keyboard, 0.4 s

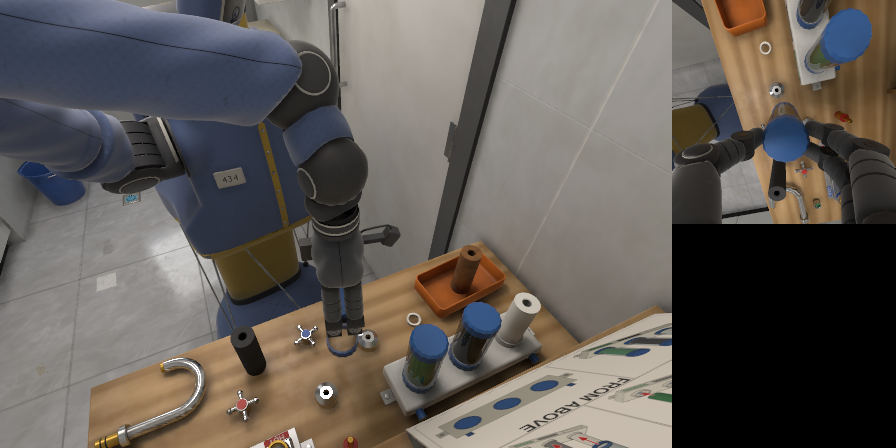R -14 509 324, 0 100 0, 11 0 -99, 48, tips 0 -35 176, 15 36 178, -15 35 178. Base. Camera 1530, -3 71 70, 100 4 0

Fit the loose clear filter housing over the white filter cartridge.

> d60 r53 w36 e1 x15
